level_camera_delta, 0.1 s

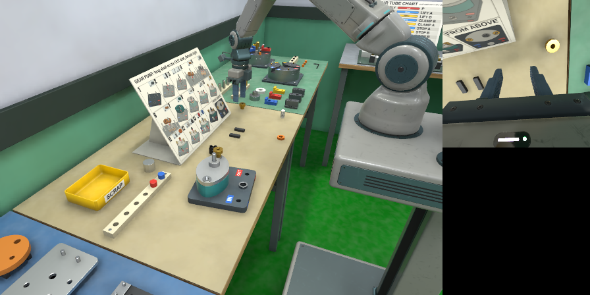R 72 461 1144, 1 100 0, 53 0 85, 47. Base. Camera 550, 0 52 85, 100 0 0

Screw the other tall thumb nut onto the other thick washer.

R511510556501477501500 B500500500
